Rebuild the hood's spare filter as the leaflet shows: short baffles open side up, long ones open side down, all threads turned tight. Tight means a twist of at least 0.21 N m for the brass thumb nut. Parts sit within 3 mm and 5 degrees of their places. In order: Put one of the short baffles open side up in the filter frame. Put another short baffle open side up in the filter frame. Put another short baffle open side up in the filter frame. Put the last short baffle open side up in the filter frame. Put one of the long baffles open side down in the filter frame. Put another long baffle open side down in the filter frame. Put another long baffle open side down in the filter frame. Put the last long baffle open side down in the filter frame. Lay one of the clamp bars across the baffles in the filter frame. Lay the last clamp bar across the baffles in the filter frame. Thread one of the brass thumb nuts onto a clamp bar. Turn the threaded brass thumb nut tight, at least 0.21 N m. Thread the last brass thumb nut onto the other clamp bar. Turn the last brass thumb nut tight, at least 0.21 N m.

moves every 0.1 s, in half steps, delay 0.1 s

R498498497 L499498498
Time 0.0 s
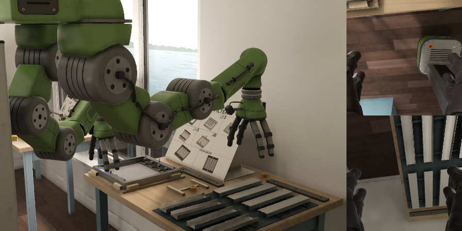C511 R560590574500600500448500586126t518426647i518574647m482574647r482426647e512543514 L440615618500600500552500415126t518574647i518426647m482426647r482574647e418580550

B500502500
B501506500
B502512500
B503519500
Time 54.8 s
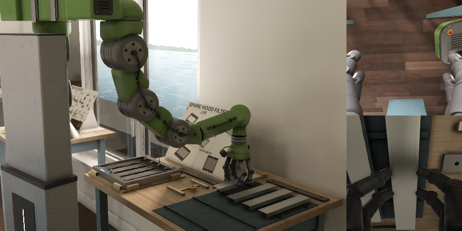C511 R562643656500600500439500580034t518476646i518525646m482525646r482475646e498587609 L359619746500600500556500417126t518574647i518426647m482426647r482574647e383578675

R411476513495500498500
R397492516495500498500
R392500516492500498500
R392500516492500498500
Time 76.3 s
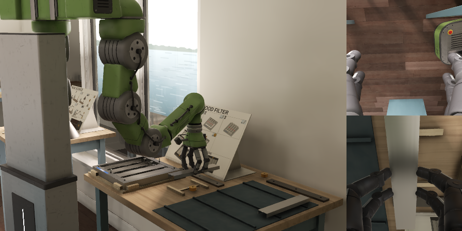C511 R516636661501600496440504580034t518475646i518525646m482525646r482475646e475593601 L359619746500600500556500417126t518574647i518426647m482426647r482574647e383578676

R404500546
R403498547498500501500
R403498547
R404498546
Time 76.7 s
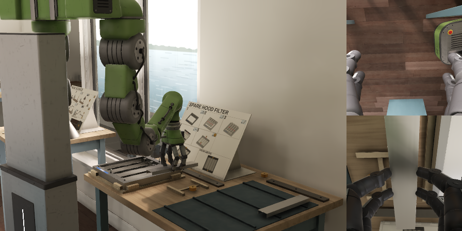C511 R495636672501600494440506580034t518475646i518525646m482525646r482475646e471593605 L359619746500600500556500417126t518574647i518426647m482426647r482574647e383578675

R406498550499500503500
R406498553
R410496557
R417496565499498503500
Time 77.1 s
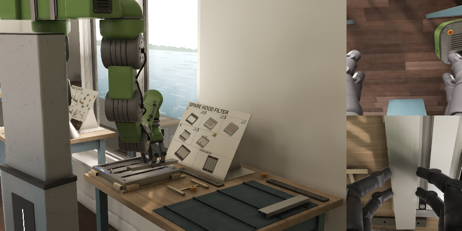C511 R475636684501600493440506580034t518475646i518525646m482525646r482475646e467592614 L359619746500600500556500417126t518574647i518426647m482426647r482574647e383578675

R424498572
R429498578500500500500
R442504569
R464514545501500502500
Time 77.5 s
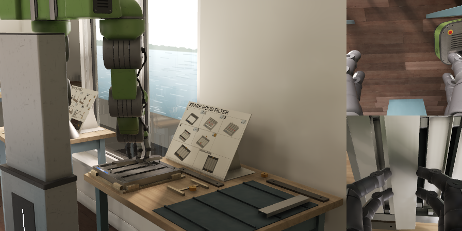C511 R460637700501600491439508579034t518475646i518525646m482525646r482475646e462587629 L359619746500600500556500417126t518574647i518426647m482426647r482574647e383578675

R482518521
hold
hold
R501498497
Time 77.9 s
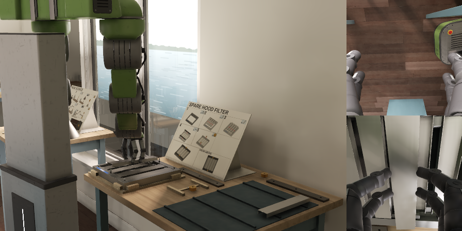C511 R457639702500600491439507579034t518475646i518525646m482525646r482475646e462586631 L359619746500600500556500417126t518574647i518426647m482426647r482574647e383578675

hold
hold
hold
hold
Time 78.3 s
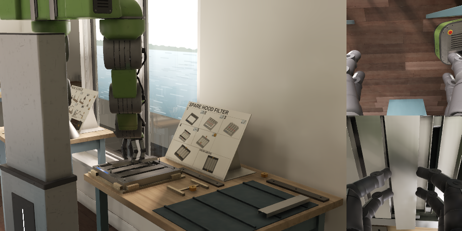C511 R457640703500600491439507579034t518475646i518525646m482525646r482475646e462586632 L359619746500600500556500417126t518574647i518426647m482426647r482574647e383578675

R503498496
hold
hold
hold
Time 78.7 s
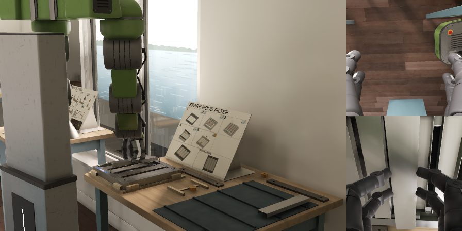C511 R458640703500600491439507579034t518475646i518525646m482525646r482475646e462586631 L359619746500600500556500417126t518574647i518426647m482426647r482574647e383578675

R501508497
R500520496503500501500
R500520496
R501514497
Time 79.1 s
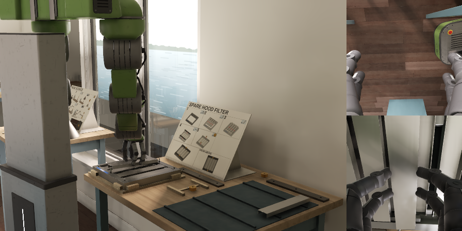C511 R458643703500600492439506579034t518475646i518525646m482525646r482475646e462587630 L359619746500600500556500417126t518574647i518426647m482426647r482574647e383578675

R503508498
R504504500
R503506501503502498500
R501510497504502495500
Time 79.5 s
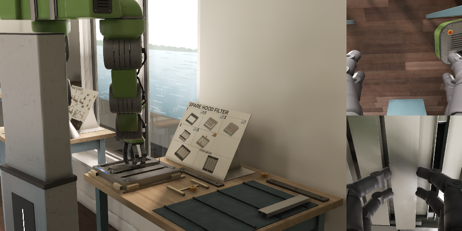C511 R458645703500600493440506580034t518475646i518525646m482525646r482475646e462587630 L359619746500600500556500417126t518574647i518426647m482426647r482574647e383578675

R499512494503500494500
R497508495504500495500
R498504497
R499500498502500499500
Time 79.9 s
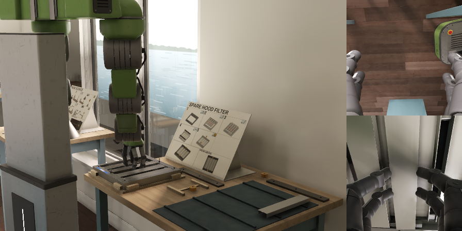C511 R458647703503600495440506580034t518475646i518525646m482525646r482475646e461588628 L359619746500600500556500417126t518574647i518426647m482426647r482574647e383578675

hold
R501498497
Rt500518494i500473490m500473490r500526490
R501500497t500506499i500490498m500490498r500509498
Rt500499500i500501500m500501500r500499500
Rt500499500i500501500m500501500r500499500
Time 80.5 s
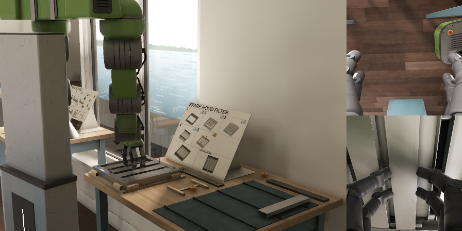C511 R458647703504600496440506580035t518474646i518525646m482525646r482474646e461588629 L359619746500600500556500417126t518574647i518426647m482426647r482574647e383578675

R499498498t500499500i500502500m500502500r500499500
Rt500498500i500502500m500502500r500498500
R497496499t500495500i500506500m500505500r500494500
R497492499t500489500i500510500m500510500r500488500
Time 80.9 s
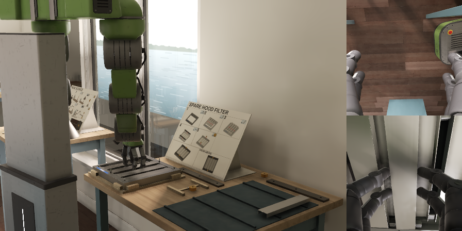C511 R458647703504600495440506580040t518472647i518528647m482528646r482472646e461588629 L359619746500600500556500417126t518574647i518426647m482426647r482574647e383578675

R500486500t500491500r500487500
R501478497t500495500
R503474494t500497500
R523476483t500499500r500501500
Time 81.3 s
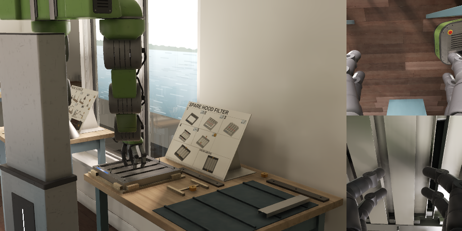C511 R458644703504600496440506580058t518463646i518537647m482537646r482460646e461588629 L359619746500600500556500417126t518574647i518426647m482426647r482574647e383578675

R546482468
R569490450r500503500
R586496441
R592500435500500500500
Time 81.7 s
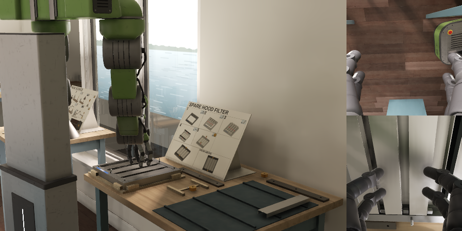C511 R469641696503600496440505580059t518462646i518537647m482537646r482462646e466592620 L359619746500600500556500417126t518574647i518426647m482426647r482574647e383578675

R592500435
R593500437500500500500
R593500437
R592502435
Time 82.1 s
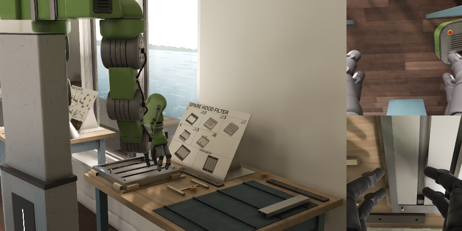C511 R489641682502600497440504580059t518462646i518537647m482537646r482462646e471595610 L359619746500600500556500417126t518574647i518426647m482426647r482574647e383578675

R592500435
R595500436500500500500
R595502436
R595500436
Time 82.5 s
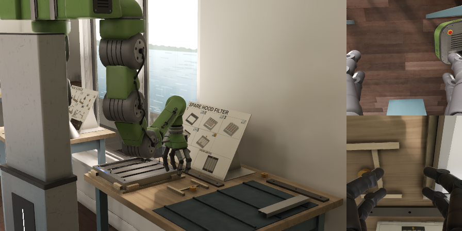C511 R509641669501600498440503580059t518462646i518537647m482537646r482462646e475596603 L359619746500600500556500417126t518574647i518426647m482426647r482574647e383578676

R593500437
R592500435500500500500
R592500435
R595500436
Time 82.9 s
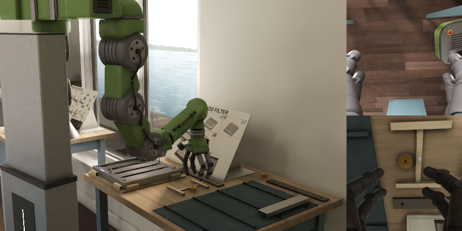C511 R529641656501600498440502580059t518462646i518537647m482537646r482462646e480595600 L359619746500600500556500417126t518574647i518426647m482426647r482574647e383578676

R595500436501500497500
R593500437
R593498437
R593498437500500500500
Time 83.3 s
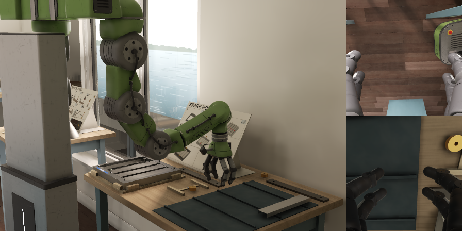C511 R549641642501600499440502580059t518462646i518537647m482537646r482462646e488593599 L359619746500600500556500417126t518574647i518426647m482426647r482574647e383578676

R592500435
R592500435
R593498437
R593498437502500499500
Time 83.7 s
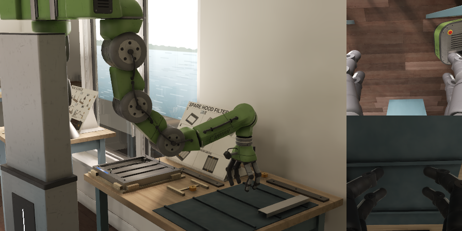C511 R569641629500600499440501580059t518462646i518537647m482537646r482462646e501589599 L359619746500600500556500417126t518574647i518426647m482426647r482574647e383578675

R593498437
R591498438
R586498441
R568506453
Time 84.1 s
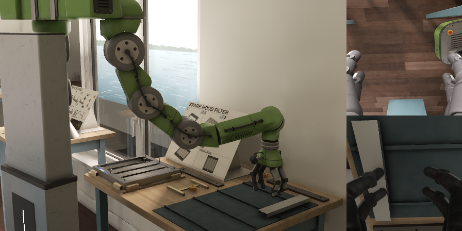C511 R589641615499600500440500580059t518462646i518537647m482537646r482462646e517581596 L359619745500600500556500417126t518574647i518426647m482426647r482574647e383578675

R544512468501500497500
R519508485
hold
R498498501
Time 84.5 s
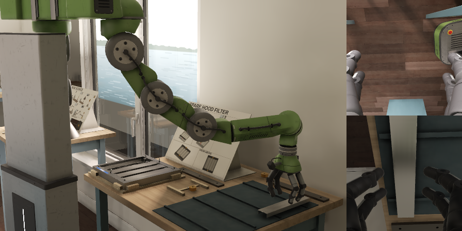C511 R597643610499600500440499580059t518462646i518537647m482537646r482462646e522577595 L359619745500600500556500417126t518574647i518426647m482426647r482574647e383578675

hold
R498502501500500500500t500503500i500497500m500497500r500503500
R499514503t500505500i500495500m500495500r500505500
R499526503
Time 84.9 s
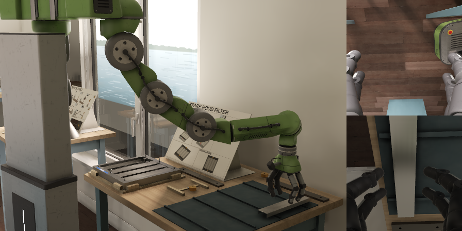C511 R597644610500600500440500580057t518463647i518536647m482536646r482463646e522577595 L359619745500600500556500417126t518574647i518426647m482426647r482574647e383578675

R498528501t500505500i500495500m500495500r500505500
R497522499t500505500i500495500m500495500r500505500
R498514501t500505500i500495500m500495500r500505500
R497510499t500505500i500495500m500495500r500505500
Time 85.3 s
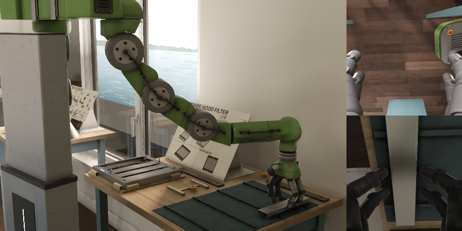C511 R598650610500600500440500580045t518470647i518530647m482531646r482469647e523577595 L359619745500600500556500417126t518574647i518426647m482426647r482574647e383578675

Rt500505500i500495500m500495500r500505500
Rt500505500i500495500m500495500r500505500
Rt500499500i500495500m500495500r500505500
Rt500505498i500492498m500493498r500507498
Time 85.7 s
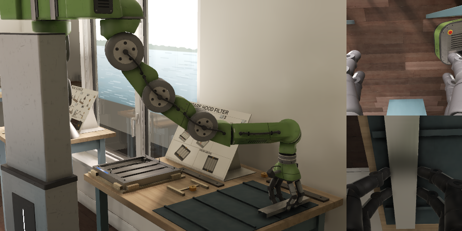C511 R597651610500600500440500580036t518473646i518525647m482526647r482473647e523577595 L359619745500600500556500417126t518574647i518426647m482426647r482574647e383578675

Rt500515495i500479493m500479493r500521493
Rt500525491i500468486m500468486r500533486
Rt500526490i500465484m500466484r500535484
hold
Ri500465484
R496496500m500466485
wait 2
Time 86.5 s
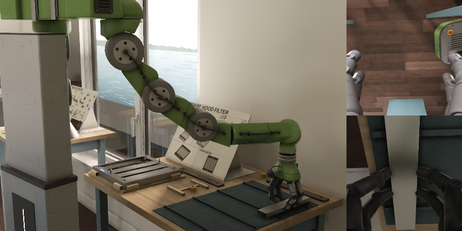C511 R597651611500600500440500580034t519475646i518525646m482525646r482475646e522578595 L359619745500600500556500417126t518574647i518426647m482426647r482574647e383578675

hold
R499496498
R499490498
R497464499
R492438502
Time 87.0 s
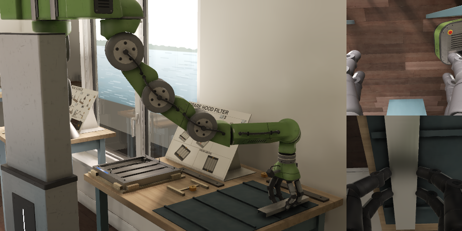C511 R597649611500600500440500580034t519475646i518525646m482525646r482475646e522578595 L359619745500600500556500417126t518574647i518426647m482426647r482574647e383578675

R471432518
R444442536498500501500
R423466550
R412486560
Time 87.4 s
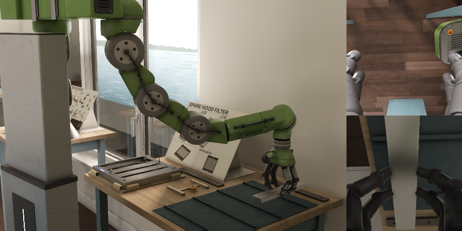C511 R590636616501600500440501580034t519475646i518525646m482525646r482475646e513582597 L359619745500600500556500417126t518574647i518426647m482426647r482574647e383578675

R406498566
R406500566498500501500
R407500563497500502500
R406500561
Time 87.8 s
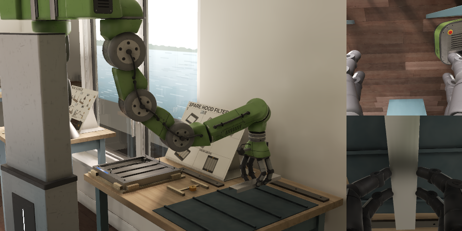C511 R570636630501600498440502580034t519475646i518525646m482525646r482475646e499589600 L359619746500600500556500417126t518574647i518426647m482426647r482574647e383578675

R407500563
R405500564
R405498564499500503500
R404500562
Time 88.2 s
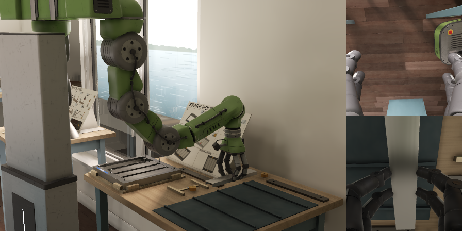C511 R550636643501600497440503580034t519475646i518525646m482525646r482475646e488592601 L359619746500600500556500417126t518574647i518426647m482426647r482574647e383578675

R407500563499500503500
R409500562498500501500
R409498562
R406498561499498503500
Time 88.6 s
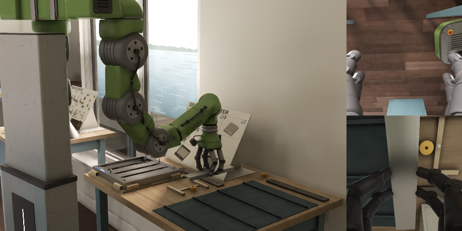C511 R530636657501600496440504580034t519475646i518525646m482525646r482475646e480593604 L359619746500600500556500417126t518574647i518426647m482426647r482574647e383578675

R406498561
R409500562
R408500560498500501500
R408498560
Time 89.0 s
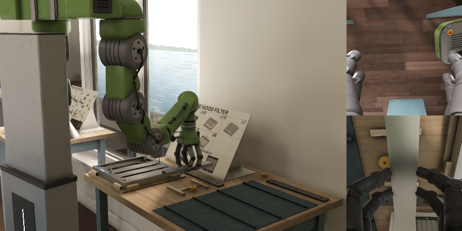C511 R510636671500600495439505579034t519475646i518525646m482525646r482475646e476593609 L359619746500600500556500417126t518574647i518426647m482426647r482574647e383578675

R409498562
R409498562
R409496562501500502500
R410496560499500503500
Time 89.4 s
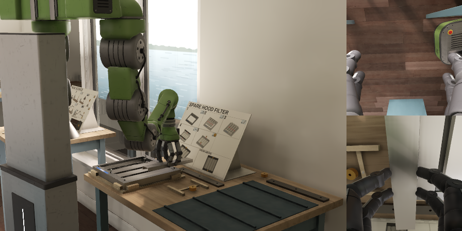C511 R490636685501600493439506579034t519475646i518525646m482525646r482475646e472591617 L359619746500600500556500417126t518574647i518426647m482426647r482574647e383578675

R410498560
R409498562
R409496562500500500500
R409496562
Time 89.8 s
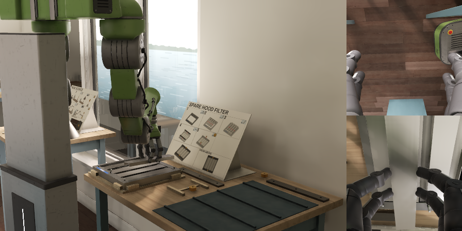C511 R471636699500600492439507579034t519475646i518525646m482525646r482475646e466587629 L359619746500600500556500417126t518574647i518426647m482426647r482574647e383578675

R411496561501500502500
R413498558
R437510542
R461520524
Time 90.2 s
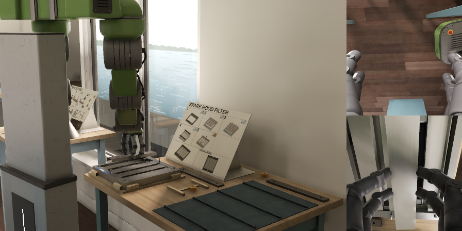C511 R452636712501600491439508579034t519475646i518525646m482525646r482475646e458579641 L359619746500600500556500417126t518574647i518426647m482426647r482574647e383578675

R483514510
hold
R503498498
hold
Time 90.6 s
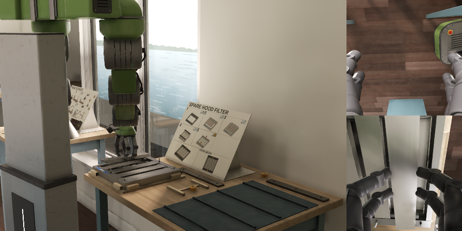C511 R448639714500600491439507579034t519475646i518525646m482525646r482475646e457578642 L359619746500600500556500417126t518574647i518426647m482426647r482574647e383578675

hold
R503500496
R506502494
R506510494
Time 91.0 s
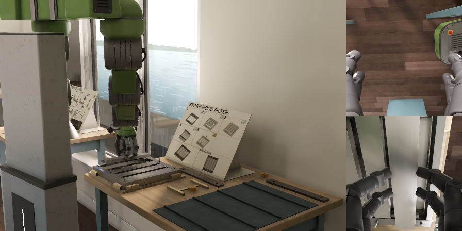C511 R449640714500600492439507579034t519475646i518525646m482525646r482475646e458578642 L359619746500600500556500417126t518574647i518426647m482426647r482574647e383578675

R503518496
R501520497498500501500
R501514497
R502508499
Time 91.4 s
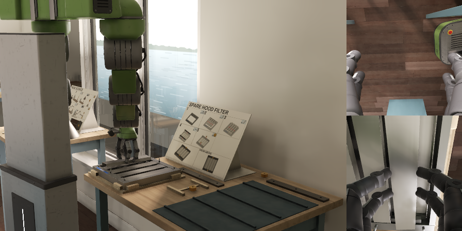C511 R449644714500600491439507579034t519475646i518525646m482525646r482475646e458578642 L359619746500600500556500417126t518574647i518426647m482426647r482574647e383578675

R504502500
R504504500503500498500
R501510497504500495500
R497512495505500493500
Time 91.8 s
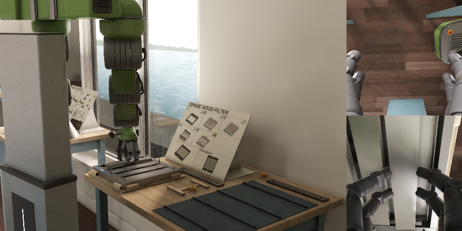C511 R450645714501600492439507579034t519475646i518525646m482525646r482475646e458579642 L359619746500600500556500417126t518574647i518426647m482426647r482574647e383578675

R497510495504500495500
R500504496503500498500
R501500497
hold
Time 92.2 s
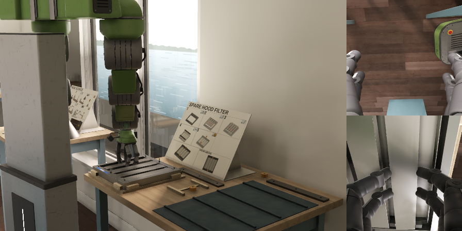C511 R450647714504600495439507579034t519475646i518525646m482525646r482475646e457580641 L359619746500600500556500417126t518574647i518426647m482426647r482574647e383578675

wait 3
R500500496
R502500495
hold
hold
R502502495t500518494i500472489m500473490r500526491
Rt500506499i500490498m500490498r500509498
